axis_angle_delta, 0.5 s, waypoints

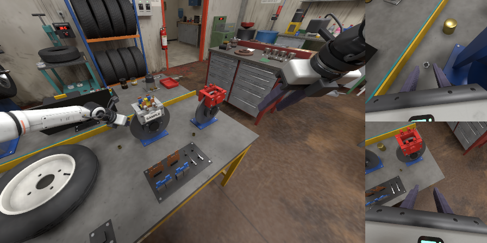R 479 -291 1129, 43 0 -90, 1 -100 0, 50. L 678 313 849, 53 -16 -83, -29 -96 0, 46. Base. Head 0 43. Camera 153 0 1366, 73 0 -68, 0 -100 0

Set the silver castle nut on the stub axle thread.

right position: 0.0 0.0 0.0
left position: 1.8 -0.6 -2.8; rotation: 0.00 0.00 1.00 1.5
base: 0.0 0.0 0.0
